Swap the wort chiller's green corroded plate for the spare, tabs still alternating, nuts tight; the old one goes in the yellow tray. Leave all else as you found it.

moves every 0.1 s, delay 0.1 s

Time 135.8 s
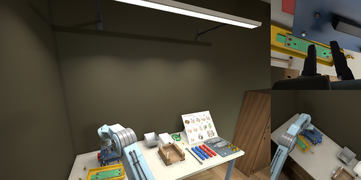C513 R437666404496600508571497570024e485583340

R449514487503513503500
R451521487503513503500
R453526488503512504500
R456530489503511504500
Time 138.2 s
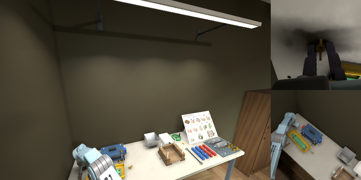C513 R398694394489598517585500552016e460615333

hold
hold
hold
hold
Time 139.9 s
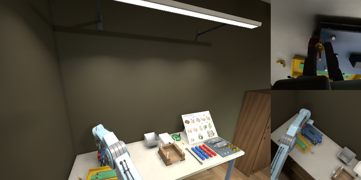C513 R423669420489598517583500555015e476605345

R508497508
R502499502
R500500500
hold
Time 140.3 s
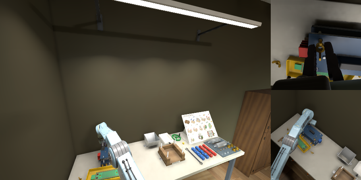C513 R427668423489598517583500555015e479607348

hold
hold
R502506500
R503511500
R502511500
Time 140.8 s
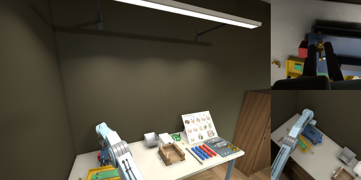C513 R427669423489598517583500555015e479607348

R500507500
R500504500
hold
hold
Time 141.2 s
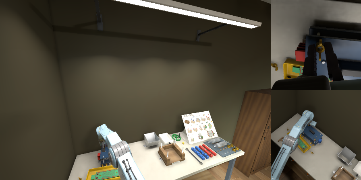C513 R427672423488598517583500555015e479608348

R498501500
R497499500
hold
R499501499
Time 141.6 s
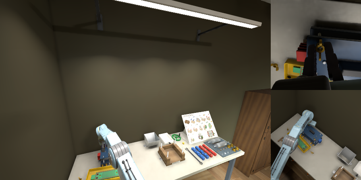C513 R427672423489598517583500555015e479608348

R500502500
R500501501
R500501501
hold
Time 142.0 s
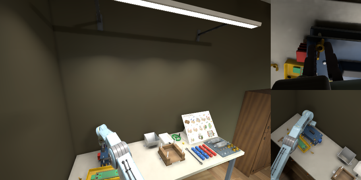C513 R427672423489598517583500555014e479609348

R499501501
hold
hold
R499501501500499500524
hold
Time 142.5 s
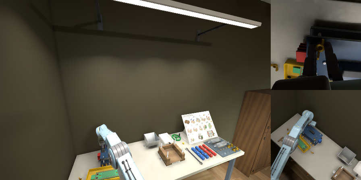C513 R427673423489598517583500555015e479609348

hold
hold
hold
hold
R498500504503500502500
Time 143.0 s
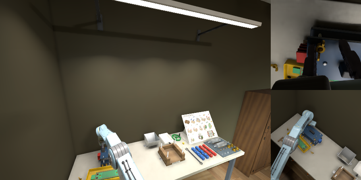C513 R427673423489598517583500556038e479609348

R494499512507500505500
R498499517507500505500
R510500517
R518500509499500499500
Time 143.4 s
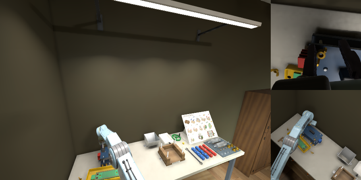C513 R425672427484596523583500556038e480609349

R520500497494500495500
R518500488491501493500
R512501480490500493500
R502500479492500494500
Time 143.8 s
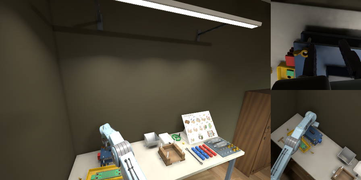C513 R432673427489598517583500556038e482609350

R489500482495500497500
R481500490500500501500
R479500501506499505500
R481500512510499507500
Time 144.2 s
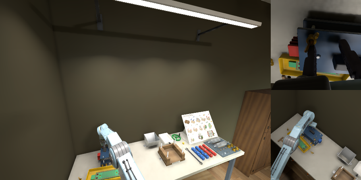C513 R430673420493599510583500555038e479609348

R487500521510500508500
R498501521508500506500
R512500519
R519500509500500499500
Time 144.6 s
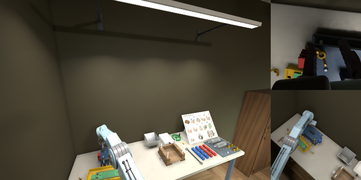C513 R425673427484596523583501556038e479610349

R522500499495501495500
R519500489491501493500
R513501479489500493500
R503501479491499494500
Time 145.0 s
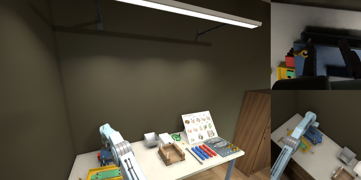C513 R432673427489598517583500555038e482609350

R489500482
R481501490501500501500
R479500501506500505500
R482500513509500507500
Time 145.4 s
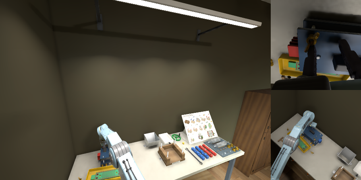C513 R430673420493599511583500556038e479608348

R487500521510500507500
R498500521508500506500
R511500518505500503500
R519500510500500499500
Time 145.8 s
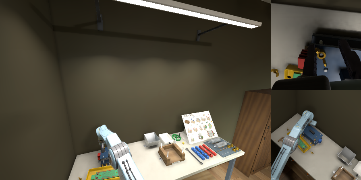C513 R425673427484596523583501556038e479610349

R522500499494500495500
R520501489491500493500
R514502479489500492500
R502500478491500494500
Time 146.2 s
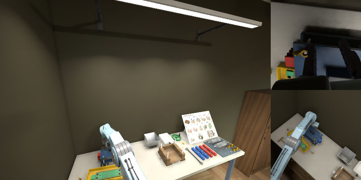C513 R433673427489598517583500556038e482609350

R489500482
R481500491501500501500
R478500501506500505500
R482500512509500507500
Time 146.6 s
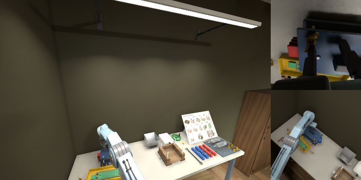C513 R430673420493599510583500556038e479609349

R488501521510500507500
R499501521509500505500
R510500518
R519499510500500499500
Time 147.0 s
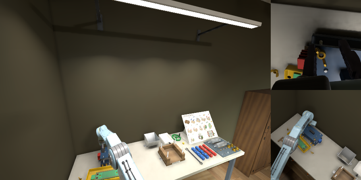C513 R425674427484596523583500556038e479610349

R522500499494500495500
R519501489491500493500
R512501480489500493500
R503501479491500495500
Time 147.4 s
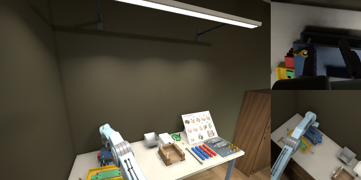C513 R432674427489598517583500556038e482609350

R489500482
R481500490501500501500
R478500500506499504500
R480499506507495505500
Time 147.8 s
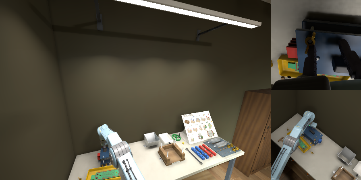C513 R431674421493599511583500555038e479609349

R483499508505489503500
R492500509504480499496
R502501502503470496500
R504500501503472495475
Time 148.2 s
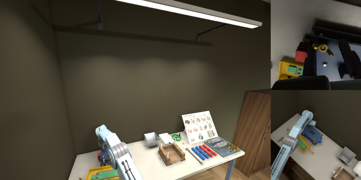C513 R426674422489598515573497568037e479610348

R502500500502485498500
hold
R500500500500500500500
hold
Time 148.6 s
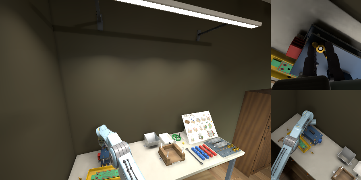C513 R427674422489598515553493584016e480609349

R500500500500500500496
R500500500500510502500
R499500501499527504500
R499499502497538506500
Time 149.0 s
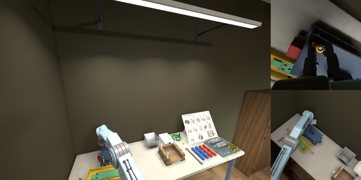C513 R427674422489598516557494582015e480609349

R499500502496543508500
R499500502496544509500
R500499503496543508500
R500499503496543508500
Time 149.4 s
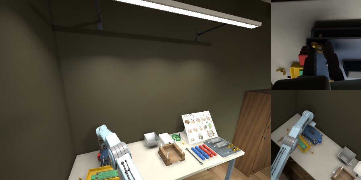C513 R426674423488598517593505536016e478609348

R501499503496543509500
R501499503496543510505
R502499503495543510500
R502500503495543509500
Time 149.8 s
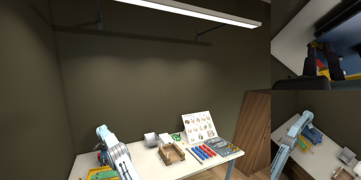C513 R426673424487597519595517475016e477609347

R502500503495542509500
R502501502496532507500
R502501502498516504500
R502501501499507502500
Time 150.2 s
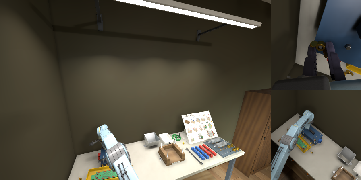C513 R427673425487597520565523428017e476610346

hold
hold
R500500501502489498510
R499498501504476496508
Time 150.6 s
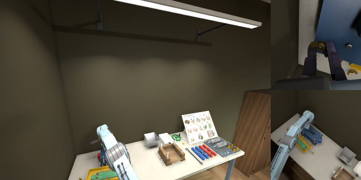C513 R427673425487597520562524425018e476610346

R498491501503480497500
R498484501502490499500
R502480498
R510481495500501499500e507474496
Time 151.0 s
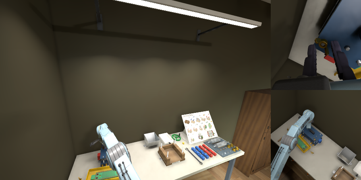C513 R426669425486597520581523445026e477608346

R522487491498503498500
R532494486496503498500
R541498481496504498500
R548500478496505497500
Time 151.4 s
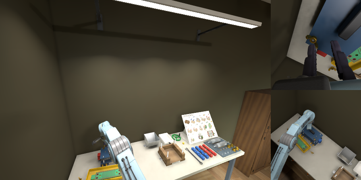C513 R435664422488598518580520443026e481594344

R551503477495505496500
R550505478494505496500
R550506478495505496500
R550507477495505496500
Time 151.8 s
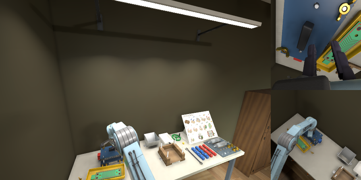C513 R456665412494599512576513436026e490578339

R547514479495505497500
R543524482496505497500
R536533485497504497500
R532539485497503497500
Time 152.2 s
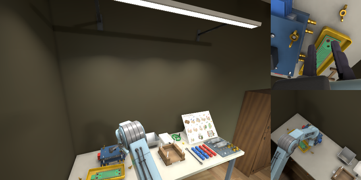C513 R476671403499600507571505430026e497571338

R526537489497503498500
R517530492498502498500
R509518496
R503507498
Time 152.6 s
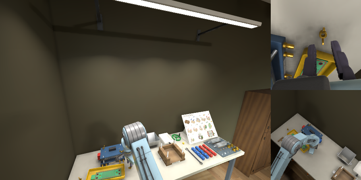C513 R487686398502600503568500427026e498575342

hold
hold
hold
hold
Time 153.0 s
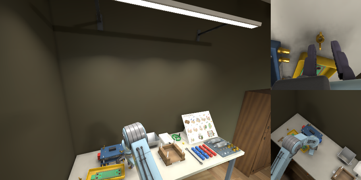C513 R488688398503600503568500427026e498576343

R500506501
R501512502
R501514502
R500512501500501500494
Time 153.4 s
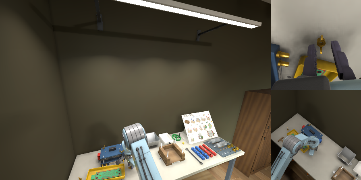C513 R488691398503600503568500427026e498578344

R501507499
R502503498500500500500
hold
hold
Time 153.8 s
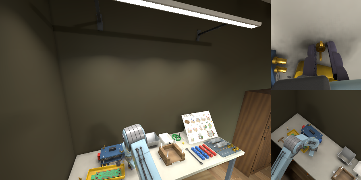C513 R488694398503600503568500427020e498580345

R500500500500500500480
hold
hold
hold
